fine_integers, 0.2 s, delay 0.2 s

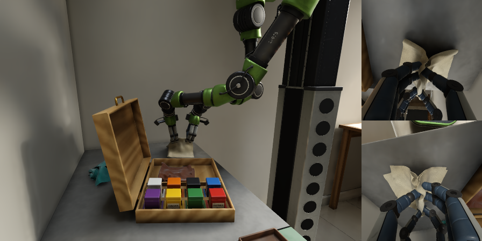R 405 -148 73, 28 10 -95, -14 99 6, 0, tips 0 -8 144, 12 9 146, -12 9 145. L 483 -142 75, -17 1 -99, 11 -99 -3, 0, tips 0 7 143, 12 -8 145, -12 -7 145. Base. Camera 530 827 399, -8 -97 -22, -100 9 0
40534,-14792,7323,-1927,28397,1161,0,0,-791,14353,1152,861,14559,-1152,878,14515,48270,-14201,7478,-31096,-1686,2643,0,0,690,14281,1151,-816,14539,-1152,-712,14493,0,0,0

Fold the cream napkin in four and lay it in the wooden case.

39187,-13183,10944,-4037,28418,927,0,0,-491,14253,1151,458,14459,-1151,551,14427,46728,-11074,11132,-31422,-3886,3256,0,0,-251,13864,1151,195,14151,-1151,188,14093,-22,2,1
